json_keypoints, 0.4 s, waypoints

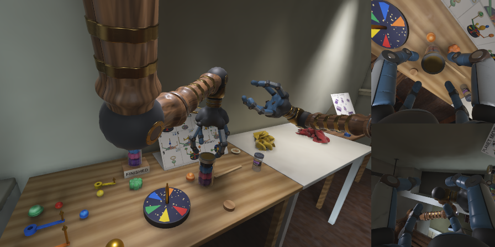R 584 -288 407, 31 85 43, -61 52 -60, 88, tips 0 -54 179, 54 0 179, -1 54 179, -54 0 179. L 541 -72 184, 1 1 -100, 99 14 1, 99, tips 0 59 179, 60 0 179, 0 -60 179, -60 0 179. Base. Camera -36 247 516, 89 -32 -33, -33 -94 4
{"right": {"points": [546.1, -390.2, 355.8, 616.6, -316.6, 439.2, 550.8, -260.0, 374.6], "thumb": [0.0, -53.8, 179.1], "index": [53.8, -0.1, 178.9], "middle": [-0.5, 54.0, 178.6], "ring": [-53.6, 0.0, 178.7]}, "left": {"points": [539.3, -72.4, 304.2, 600.0, -63.0, 185.0, 481.8, -80.1, 183.3], "thumb": [0.0, 59.5, 178.5], "index": [59.6, 0.3, 179.0], "middle": [-0.1, -59.6, 179.0], "ring": [-60.1, 0.3, 179.3]}, "base": [0.0, 0.0, 0.000]}

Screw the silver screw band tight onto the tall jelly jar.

{"right": {"points": [546.1, -390.1, 355.5, 615.9, -316.8, 439.7, 551.1, -259.9, 374.4], "thumb": [0.0, -54.4, 178.9], "index": [53.6, -0.2, 178.9], "middle": [-0.4, 53.9, 178.7], "ring": [-53.9, 0.0, 179.3]}, "left": {"points": [541.1, -71.2, 358.4, 601.0, -62.7, 238.8, 482.6, -80.0, 238.1], "index": [59.7, 0.3, 179.0], "middle": [-0.1, -59.4, 178.9], "ring": [-59.9, 0.3, 179.4]}, "base": [0.1, 0.1, 0.000]}
